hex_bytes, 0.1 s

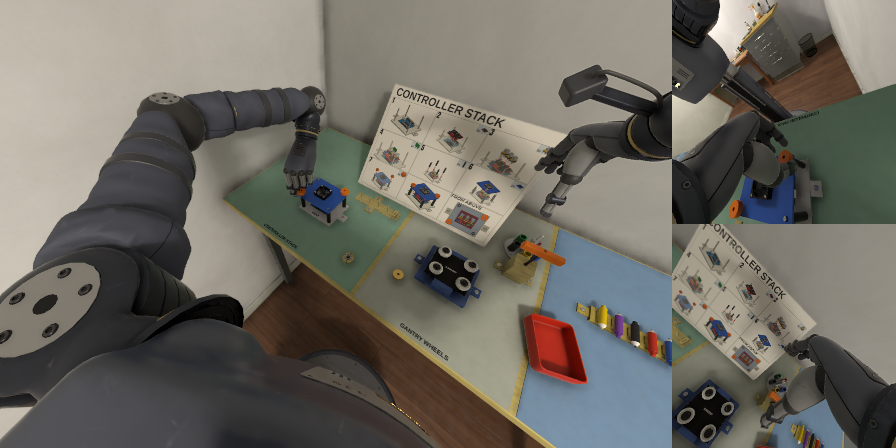R 355 265 277, 0 100 0, 45 0 89, 96, tips 15 -12 123, 21 106 124, 4 106 125, -13 107 122, -28 104 102. L -110 454 466, -2 100 -9, 27 9 96, 14, tips 16 -27 124, 15 -67 125, 7 -43 72, -10 -40 63, -21 -39 57. Head 27 53. Camera 1357, 0 80 60, 100 0 0

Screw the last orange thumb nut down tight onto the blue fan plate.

80B8058018008007FE0008008008008008008008008008008008008008008008008147F67DE8077F17BAC38800800800800800800800800800800800800800800800800800
